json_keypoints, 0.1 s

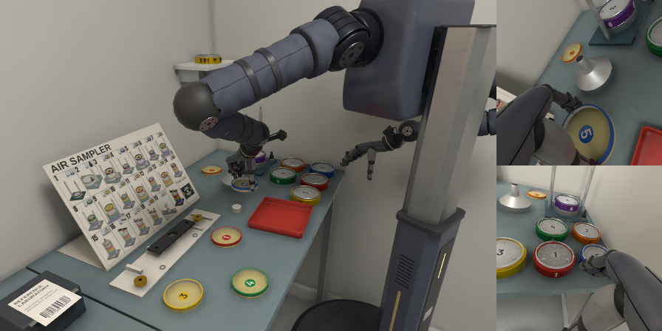R 213 -142 87, 12 37 -92, 99 -2 12, 96, tips 15 -12 123, 21 106 124, 4 106 125, -13 107 122, -28 104 102. L 373 248 97, -1 0 -100, -99 13 1, 84, tips 15 4 125, 23 -97 127, 6 -93 126, -10 -43 56, -22 -41 51. Camera -404 827 572, 73 -56 -40, -61 -79 -1
{"right": {"points": [198.7, -186.3, 197.4, 155.3, -140.6, 80.0, 270.5, -143.4, 93.6], "thumb": [14.9, -12.1, 123.1], "index": [21.1, 105.7, 124.2], "middle": [4.0, 106.4, 125.3], "ring": [-12.5, 106.7, 121.6], "little": [-28.2, 104.4, 102.2]}, "left": {"points": [374.0, 248.3, 217.4, 321.7, 254.9, 97.6, 425.0, 241.0, 97.1], "thumb": [14.7, 4.0, 125.1], "index": [23.4, -96.9, 127.0], "middle": [5.9, -93.5, 125.7], "ring": [-10.4, -42.9, 56.1], "little": [-21.9, -41.4, 51.1]}}

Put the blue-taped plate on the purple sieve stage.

{"right": {"points": [198.4, -186.6, 197.3, 155.0, -140.8, 79.9, 270.2, -143.7, 93.5], "thumb": [14.9, -12.0, 123.1], "index": [21.1, 105.6, 124.3], "middle": [3.9, 106.3, 125.3], "ring": [-12.6, 106.7, 121.6]}, "left": {"points": [411.6, 225.5, 247.1, 366.8, 229.9, 127.1, 456.0, 220.7, 127.0], "thumb": [14.7, -5.5, 127.1], "index": [23.1, -96.7, 126.9], "middle": [6.0, -84.1, 125.1], "ring": [-10.7, -43.3, 56.0], "little": [-21.2, -40.6, 51.9]}}
